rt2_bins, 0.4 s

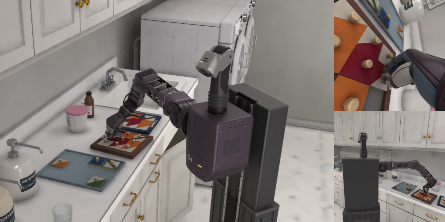R 128 -690 894, 14 -35 -93, 94 34 1, 9, tips 13 28 105, 21 49 106, 5 49 106, -8 35 48, -18 35 44. Base. Camera 879 1100 1865, -46 -79 -40, -87 49 4

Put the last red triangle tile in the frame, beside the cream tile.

0 128 128 133 128 128 128 170 128 120 128 128 136 128 128 136 128 128 128 130 128 127 130 128 128 128
